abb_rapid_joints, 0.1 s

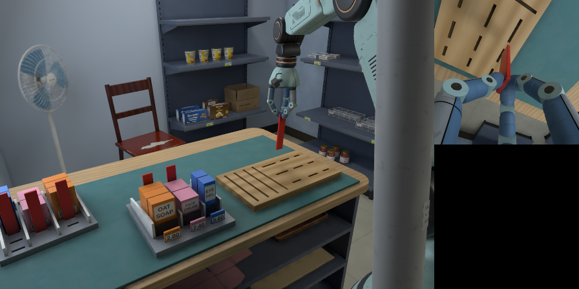R joints 22 20 83 5 69 -20, 484 -182 1063, 1 3 -100, 100 -6 1, 1, tips 0 -12 146, 5 4 145, -6 4 145. Torso joints 247. Base. Camera -195 536 1378, 76 -52 -40, -57 -82 -3
MoveAbsJ [21.8,19.6,82.8,5.4,69.1,-20.0], vmax, fine, tool0;
g_MoveTo 0.9;
Set_thumb [0.0,-11.7,145.8];
Set_index [4.9,4.2,145.1];
Set_middle [-5.6,4.4,144.6];
Set_torso [246.5];
Set_base [0.0,0.0,0.0];

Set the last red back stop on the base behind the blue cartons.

MoveAbsJ [17.0,16.8,86.1,6.4,68.7,-16.1], vmax, fine, tool0;
g_MoveTo 19.2;
Set_thumb [0.0,11.0,131.6];
Set_index [-17.2,-11.7,125.0];
Set_middle [18.1,-10.7,124.6];
Set_base [-0.1,-0.1,0.0];
